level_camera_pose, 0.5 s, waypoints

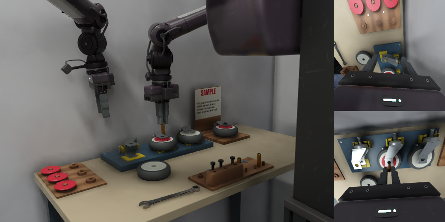R -21 240 1023, 0 100 0, 82 0 57, 10. L -202 187 944, 8 100 3, -37 0 93, 68. Base. Camera 1202, -1 20 98, 100 3 0
R495560506500600500582500557010 L449547486508600503463500593068 B500500500

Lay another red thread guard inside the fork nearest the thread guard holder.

R494561507500600500582500558000 L420557472503600507407500536068
